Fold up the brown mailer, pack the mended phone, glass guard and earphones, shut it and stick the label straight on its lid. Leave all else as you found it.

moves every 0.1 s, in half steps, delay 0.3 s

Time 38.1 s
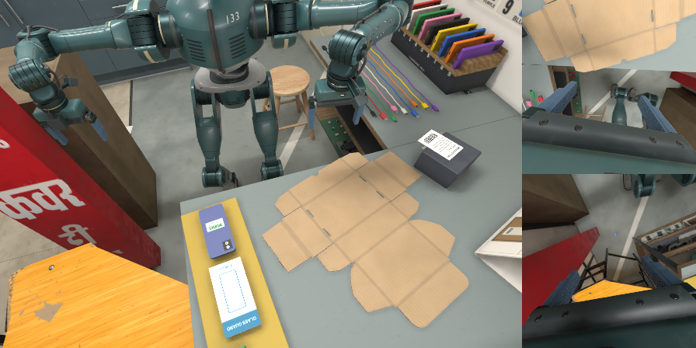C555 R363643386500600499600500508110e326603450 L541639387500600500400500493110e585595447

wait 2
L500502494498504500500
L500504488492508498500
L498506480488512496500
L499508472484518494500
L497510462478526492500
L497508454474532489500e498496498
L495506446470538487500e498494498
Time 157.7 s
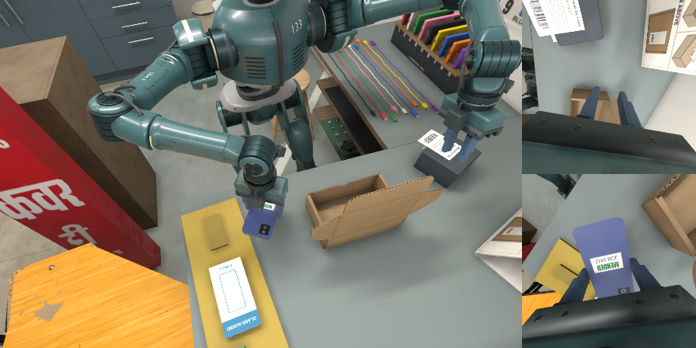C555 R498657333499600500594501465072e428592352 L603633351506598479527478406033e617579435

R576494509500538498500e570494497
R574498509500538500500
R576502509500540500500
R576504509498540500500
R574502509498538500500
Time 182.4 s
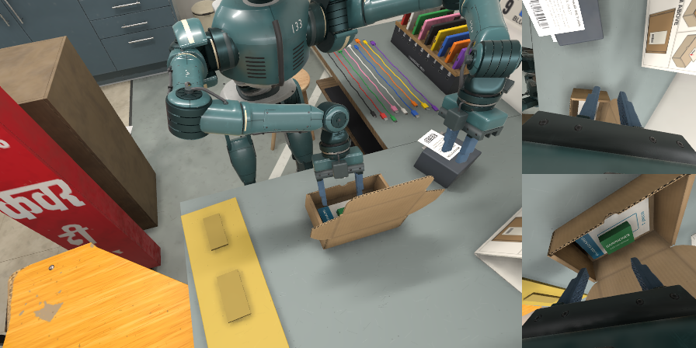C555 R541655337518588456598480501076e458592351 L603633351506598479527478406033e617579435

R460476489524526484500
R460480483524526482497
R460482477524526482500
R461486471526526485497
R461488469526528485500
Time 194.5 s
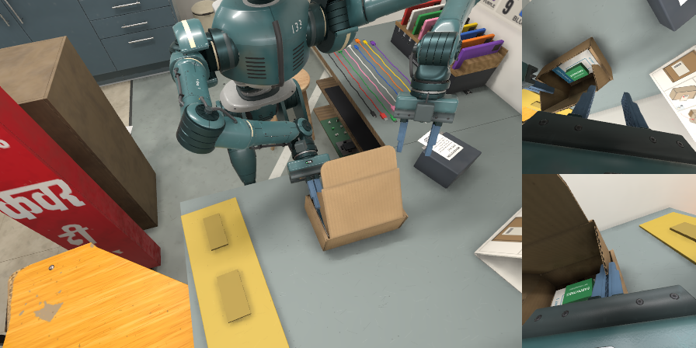C555 R530659334521530407402507480002e464603351 L581630351498592461587483454047e617575439

L473490471512536488500e463488451
L466496475512536488505
L460502479514536488500
L458506481514534490505
L456506481514534490500
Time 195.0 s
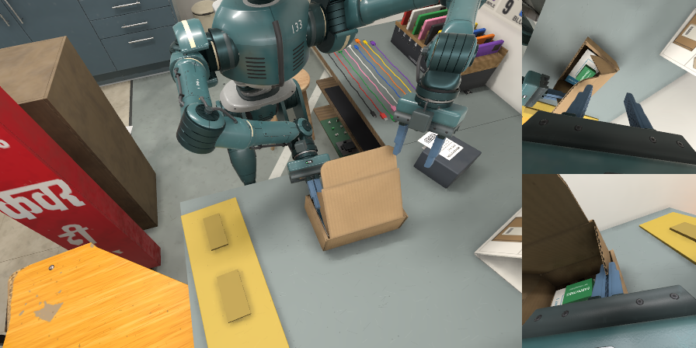C555 R530659334521530407402507480002e464603351 L574626343497597475565483426062e607573425

L456506481514536490505
L456506481512536488500
L460506481512532490500
L476502488508520494500
hold
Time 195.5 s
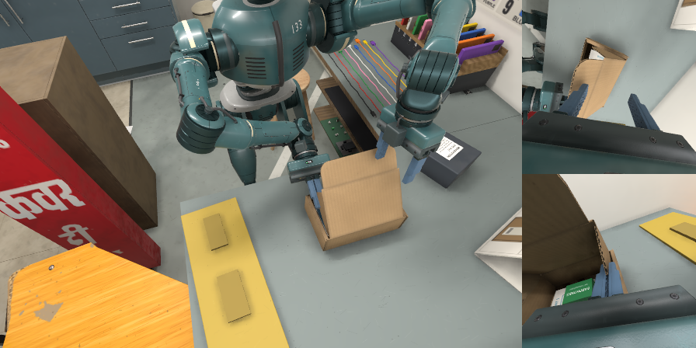C555 R530659334521530407402507480002e464603351 L563627338500599488536489407072e595574412

hold
hold
Re506494502 L496510508
Re512486504 L490518514
L492518516
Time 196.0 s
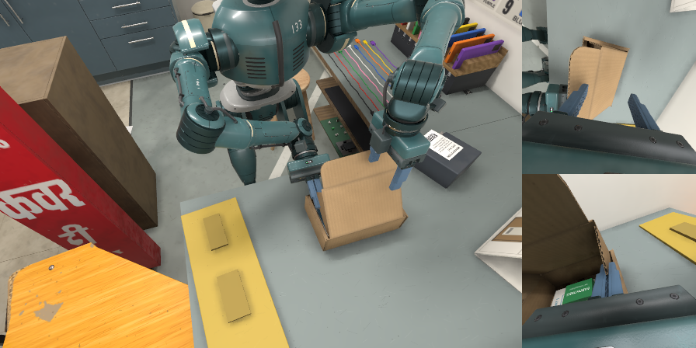C555 R530659334521530407402507480002e464603351 L560627337502600492528492404072e591574408

L494516516
L494522518
L494528518
L494536520
L494542518
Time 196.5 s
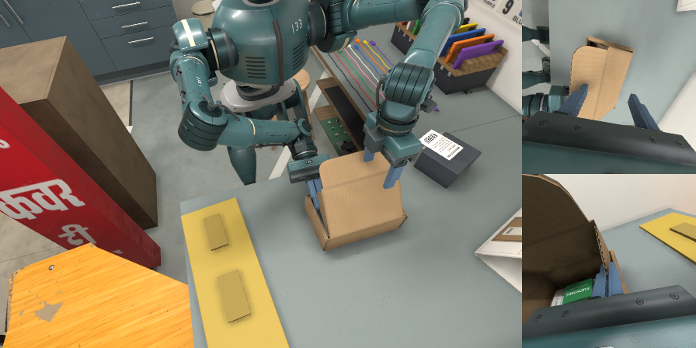C555 R530659334521529407402507480002e466601352 L558632340502600491528491404072e594574410

L496542516
L498540512502500500497
L500534508516500502500
L500528500528500507500
L500524496534502511500
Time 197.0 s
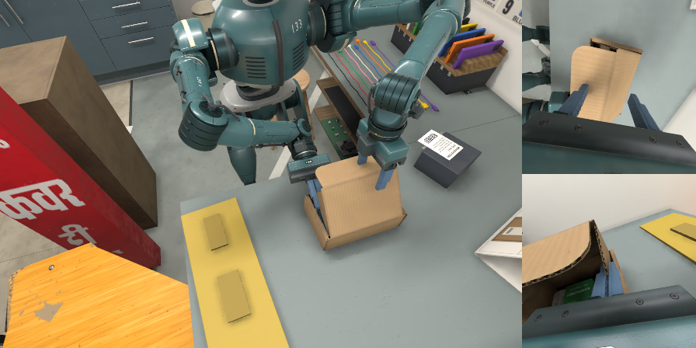C555 R530659334521529407402507480002e466601352 L557640344502600492528492404068e597577411

L502522496530500509494
L502520494506500502500
L502516492480500494494e514486514
L504514492468500489500
L504510490468500491494
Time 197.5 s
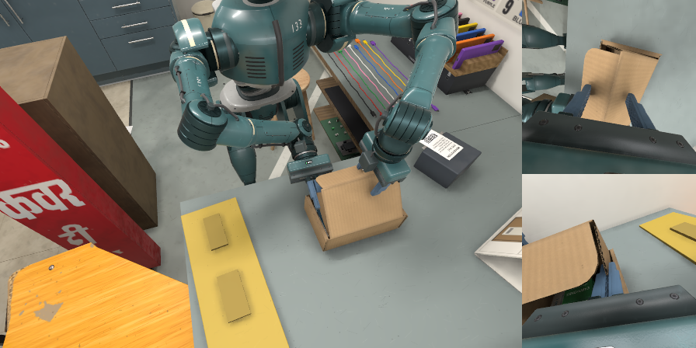C555 R530659334521530407402507480002e465601352 L557645344496599513527514405063e591584404

L502508492480500496500
R500498500498500500510 L502504496492500498495
R500498502498500500508
R500500502
hold
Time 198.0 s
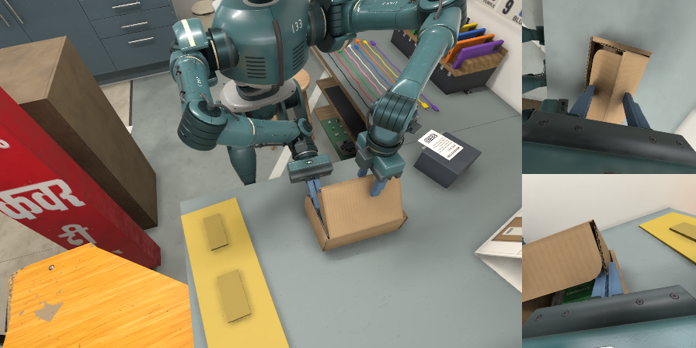C555 R530659334520530407402506481006e465601352 L557647342502600494527494404047e596580408

R500502504
R496494522e514486506
R491486542e524470510
R489480558e536458517
R487480562e544456523
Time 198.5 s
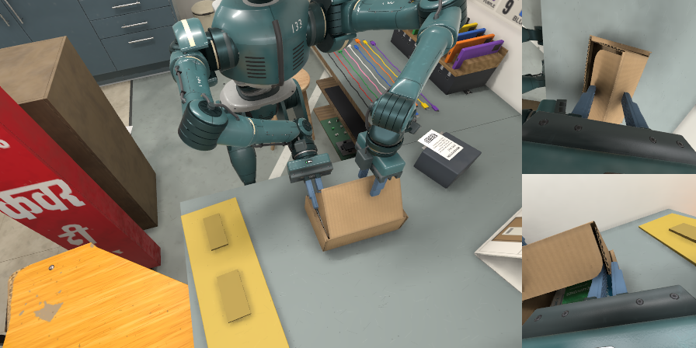C555 R529659336520530407402506481010e466600352 L557647342502600494527494404047e596580408

R491488542500500500500e530470517
hold
hold
hold
R490496494508490508500 L500512504484500496496
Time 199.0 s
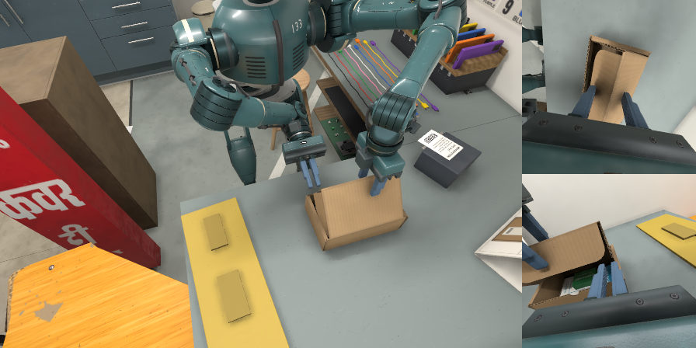C555 R527655347521530407402506480010e474592356 L557647342502600494527494404047e596580408

R480490490514478516503 L498522508468500491500
R474488487518472518500 L498526512464500489500
R476490490518472518496 L498524510466500489497
R476490488518474518500 L498524508470500491500
R474490489518474520496e414448510 L498526510472500491500e504486512
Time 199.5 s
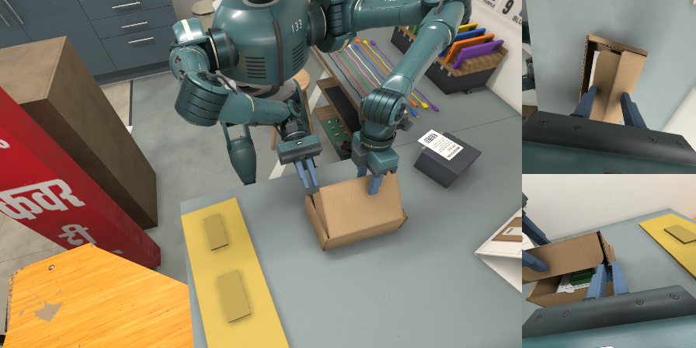C555 R524653345529539413405500468013e463584355 L557650344507597476526475407043e599578413

R474490489518472520500e414452516 L498526508474500491500e500490506
R476492488518472518500e406470514 L498526508476500494503e500498500
R482492486516470514500e402492512 L498526508478500494500
R486494484514468512500e408506512 L498526508484500496503
R492494482510466510500e414514510 L500516508500500500500
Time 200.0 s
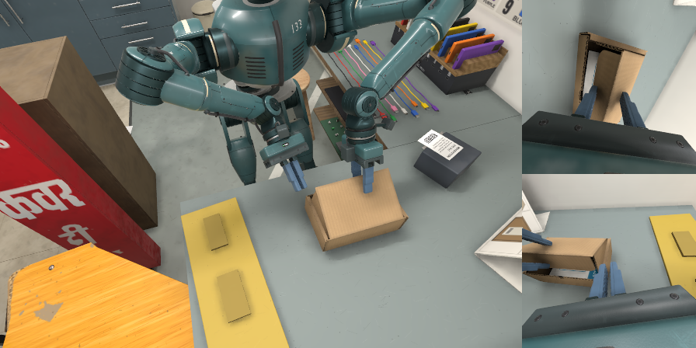C555 R517651342540558429417490445007e440573357 L556656346514586452523450417045e600575415

R496496480508464508503e428516511 L500506506516500504503
R502498480506462504503e442516511 L500500504524500506500
R504498478506462502497e454514511 L500500504524500506514
R506500478506462502500e468506511 L498504512528500507500
R506498480504464500500e486494510 L494502516528500509509
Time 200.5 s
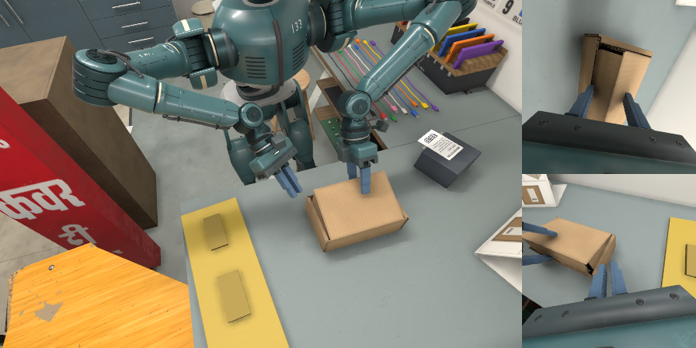C555 R515649337554568450440490421010e419576360 L556659348513588454524452416052e600576415

R504498484504470500500e500480510 L494506514522500506500
R504500488504474500500e514470508 L496514512516500504500
R504502492504476500500e528460511 L498518510512500504500
R502498484500480500500e522472506 L498516508510500502500
R502494480498482500500e496512496 L500518506
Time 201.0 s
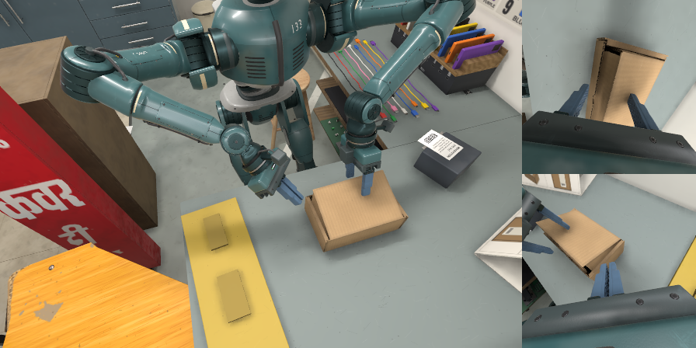C555 R516649333566570472466494406004e416573363 L555660351508596473526471408070e600577413

R504498486502480500500e472552483 L500520504
R502500492504478500497e462576479 L500520504
R502500488502472502500 L500518502
R500498482502466502500 L500516502
R500498478504464500500 L500514500
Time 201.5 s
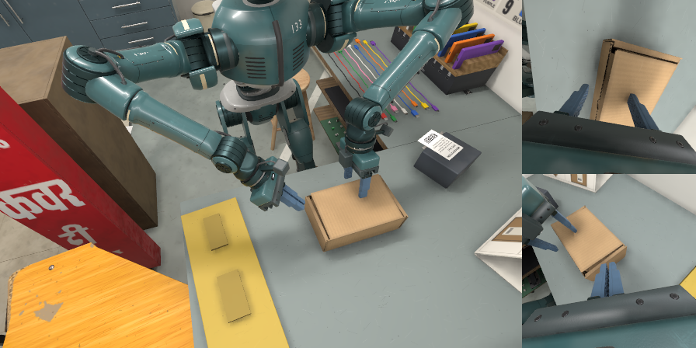C555 R517649329570570485484495401003e414579361 L555664352507597476526475407070e600580412

R502498478504462500500 L500512500
R502498480504462500500 L500510500
R502498480504462500500
R500500486504474500500
hold
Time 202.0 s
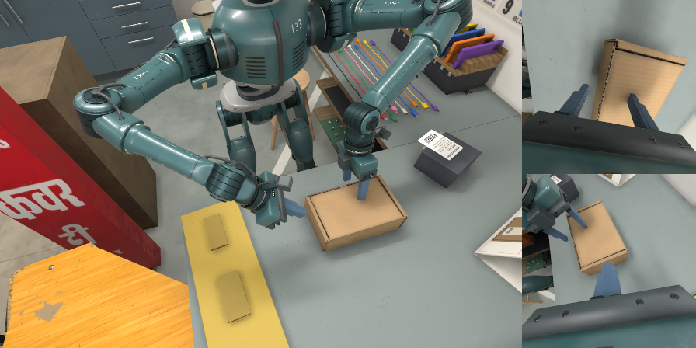C555 R518648324570571510516499401000e415595356 L555667352507597476526475407070e600581411

R500500500
hold
hold
R500494498e500490500 L500498500e500494500
R500480500e500476500 L500484500e500480500
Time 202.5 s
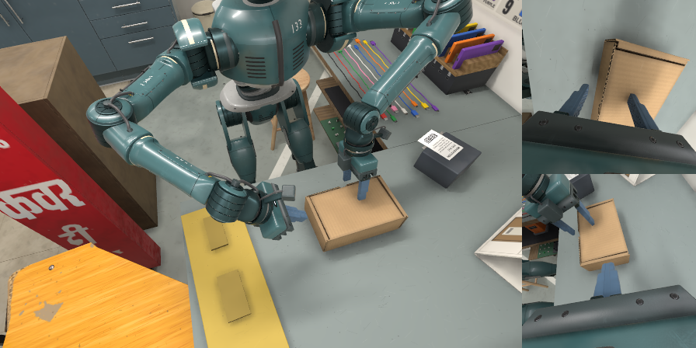C555 R518648322568571520527501404000e419598354 L555667352507597476526475407070e600581411

R502462500e500464500 L500464500e500464500
R500450500e498456500 L500450500e502454502
R500444500e498450502 L500444500e502450504
R500452500e498454502 L500452500e502454502
R500458500e500456500 L500456500e500456502
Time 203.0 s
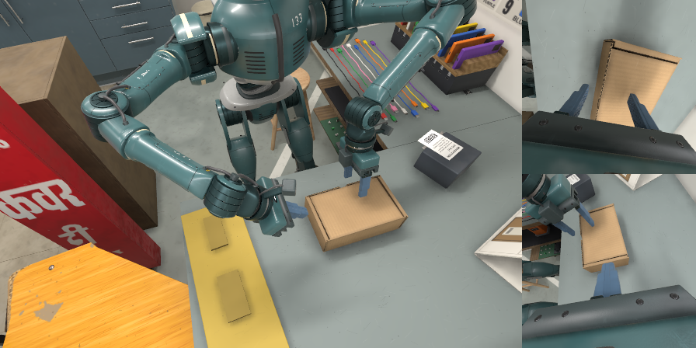C555 R518640322568571519527501404000e419591354 L555660352507597477526476407070e600574411

R500462500e500460500 L500460498e500460500
R500466500e500462500 L500466498e500462498
R500478500e500470500 L500478500e500470496
Le500486498
hold
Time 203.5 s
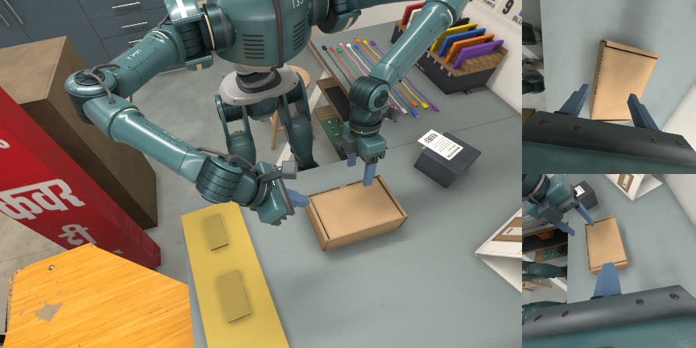C555 R518629322568571519527501404000e419580354 L555648352507597477526476407070e600563412

R500502500
hold
hold
L534500525494494498495
L567502549490488494500
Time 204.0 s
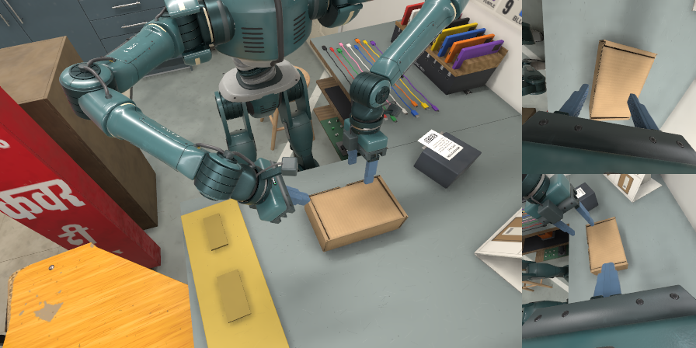C555 R518628322568571519527501404000e419578354 L555648352507597477526476407070e600561411

L583502564486484492494e567508569
L585502564486482490494e575528577
L587502564486482490500e572542585
L589504566486482490494e568548595
L587504566486482490500e560558601
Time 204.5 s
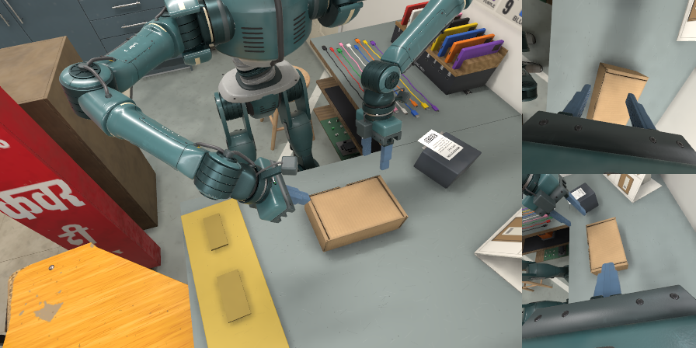C555 R518628322568571519527501404000e419578354 L570648364515594469534466413059e613562425

L587506566486482488494e550560607
L585514566486482488500e538562611
L581524566488484488494e528560613
L577532566488484490500e514556608
L575538565486482490495e504548604
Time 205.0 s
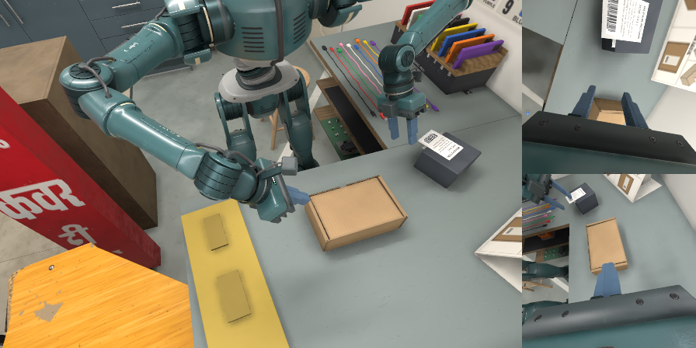C555 R518628322568571519527501404000e419578354 L593650382529587460544451425047e628578453

L563536557488484490500e496534586
Re498502500 L549530545490488492500e493526570
L528516525
hold
hold
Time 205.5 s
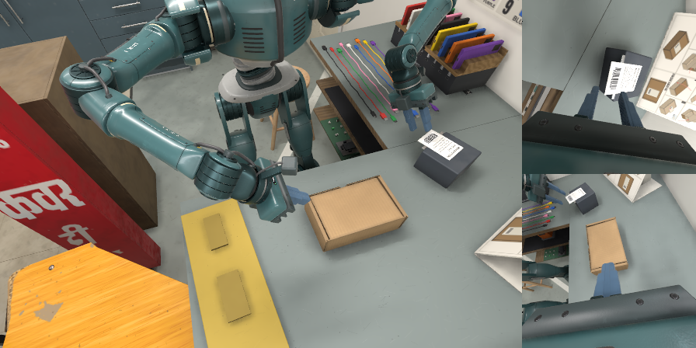C555 R518628322568571519527501404000e419578354 L611658397542579456549439437036e629589478

L500500498
L502502496
L512518484
L521534470
L525528466
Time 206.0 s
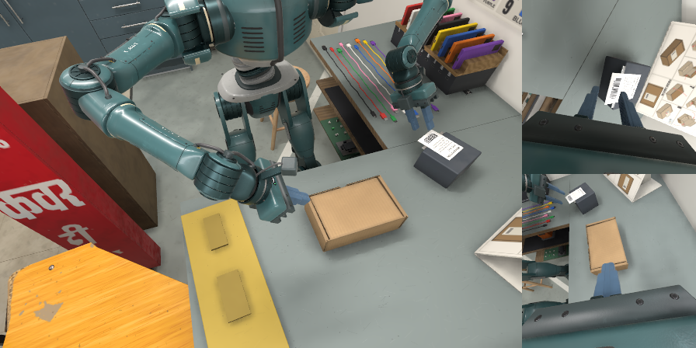C555 R518628322568571519527501404000e419578354 L612659397543579456549438438036e629589480

L521508470500500500493
L512494484
L504488496
L500486502500500500493
L498488504
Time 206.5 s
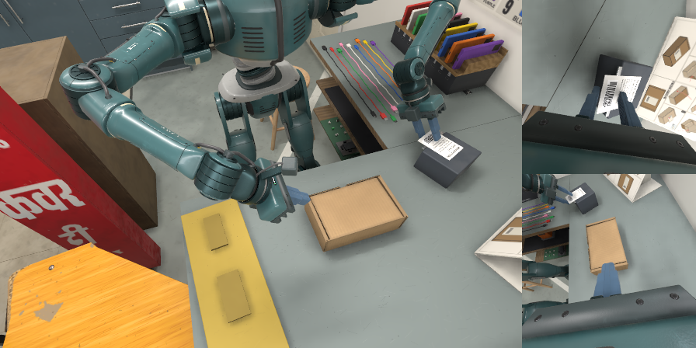C555 R518628322568571519527501404000e419578354 L617663391543579456549439438029e629590474

L498486502500500500493
L498484502
L498488502500500500494
hold
L500500500
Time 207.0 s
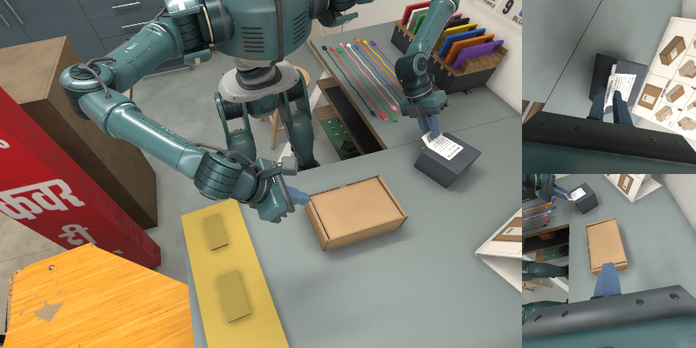C555 R518628322568571519527501404000e419578354 L617660391543579456549439438015e629589476

L500500500500500500497
hold
hold
L500502500
hold
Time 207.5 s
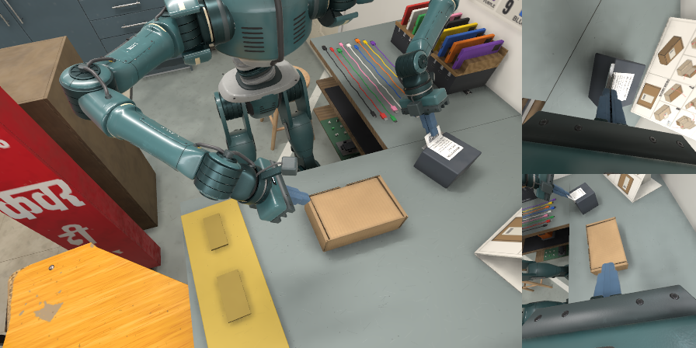C555 R518628322568571519527501404000e419578354 L617659391543579456549439438001e629589476

hold
L500498500
L500492500
L500484500
L500474502
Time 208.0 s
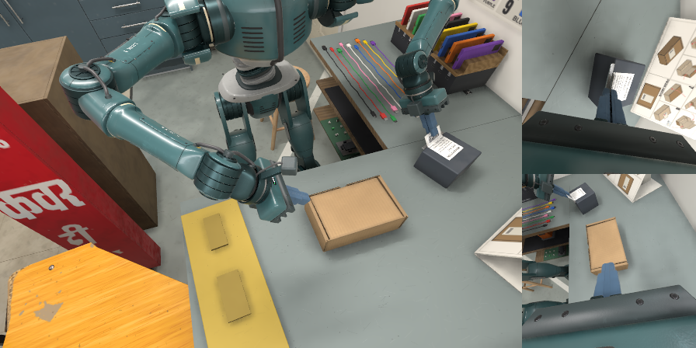C555 R518628322568571519527501404000e419578354 L617659391543579456549439438001e629589476

L500452500
L496432494
L479432470500504500500
L457444443500508500500
L443468423500512500500e504470400
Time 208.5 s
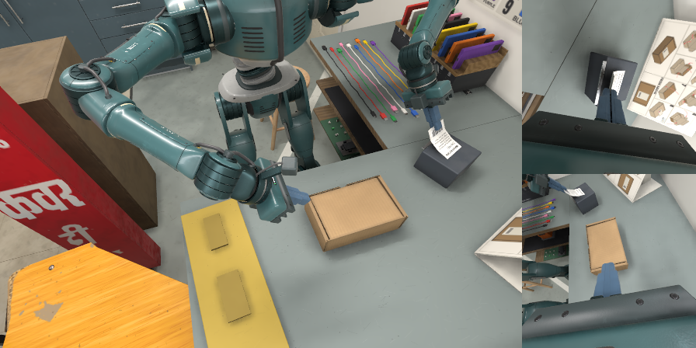C555 R518628322568571519527501404000e419578354 L617649391543579456549439438000e629588479

R504504500 L434486413500514500500
R522528500 L432494411500514500500
R542554501498498498500 L430496411500514500500
R552568501 L432498411498514500500
R552568501 L432496411498514500500e466488401
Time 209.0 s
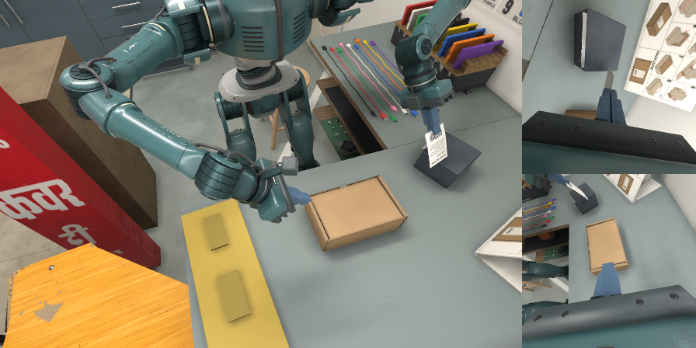C555 R519630322568571519527500404000e421579353 L602641372538579452542439433000e628582454

R546560501 L430496413500514500500
R538548501500500500500 L430494415500514500500
R522528500 L417498424500514502500
L407502438498514502500
L399502454498514500500e443498429
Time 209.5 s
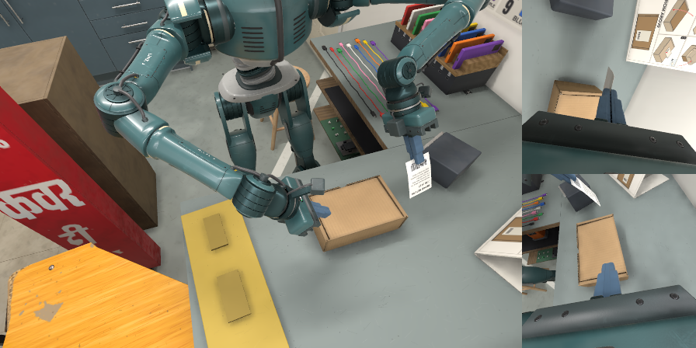C555 R532646322568570520528500404000e433588350 L583640348532579447533439428000e619579427

Re502490498 L399504466500514500500
L409502472500514500500
L426504479500510500500
L458502489498506500500
L484500496
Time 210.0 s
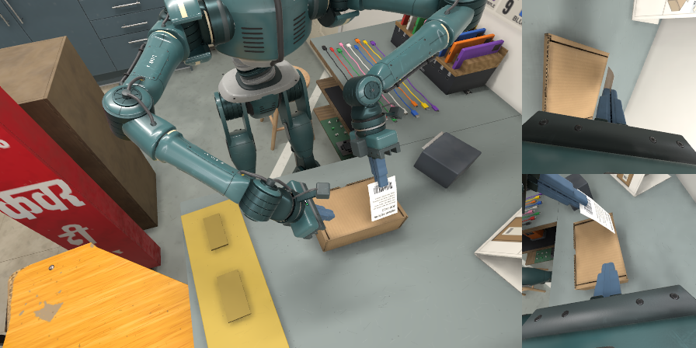C555 R533647322568570520528500404000e434588350 L558640336525579444524439425000e604580409

hold
hold
L500520506
R504502500 L498542512
R532512507 L496548524
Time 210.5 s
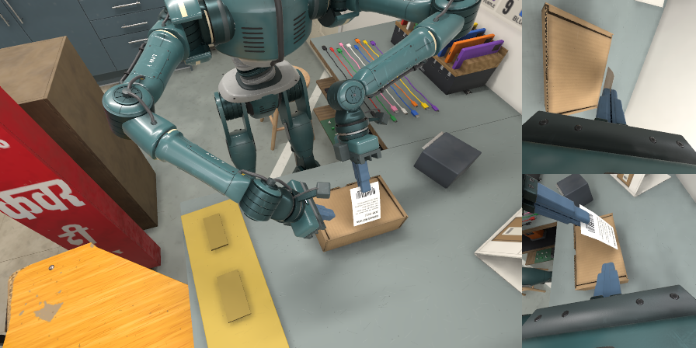C555 R533647322568570520528500404000e434588350 L553641334524578443522438425000e600580406

R562524515 L491542532
R578532522 L491542532
R580534522 L493546528
R568540517 L496546520
R550544513 L496540512
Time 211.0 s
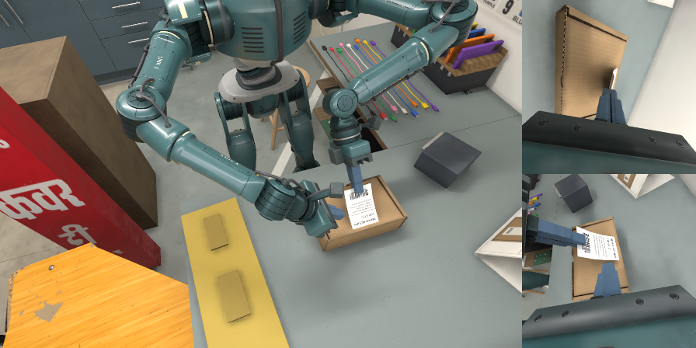C555 R544652325568570520528500404000e443591349 L551652341524578442522438425000e601586406

R528542507 L498526506
R510534502 L498508502500500500511
R500520500
L500492504502500500507
L502472520
